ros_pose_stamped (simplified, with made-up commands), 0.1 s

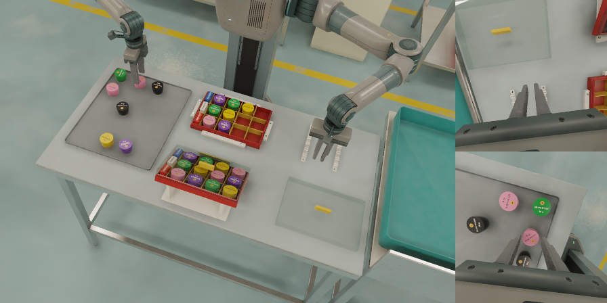R 456 -338 61, 0 0 -100, -99 -13 0, 55. L 596 446 102, 0 0 -100, 2 -100 0, 17. Base. Camera 1521 318 1277, -57 -13 -81, -33 94 8
right_pose: {position: {x: 0.4563, y: -0.3377, z: 0.0608}, orientation: {x: -0.750, y: 0.661, z: 0.000, w: 0.000}}
right_gripper: {position: 0.0553}
left_pose: {position: {x: 0.5955, y: 0.4463, z: 0.1025}, orientation: {x: 1.000, y: 0.012, z: 0.001, w: 0.001}}
left_gripper: {position: 0.0169}
base: {forward: 0.0000, left: 0.0000, turn_left: 0.000}

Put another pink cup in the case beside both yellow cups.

right_pose: {position: {x: 0.4564, y: -0.3371, z: 0.0580}, orientation: {x: -0.750, y: 0.661, z: 0.000, w: 0.001}}
left_pose: {position: {x: 0.5953, y: 0.4463, z: 0.1026}, orientation: {x: 1.000, y: 0.012, z: 0.001, w: 0.001}}
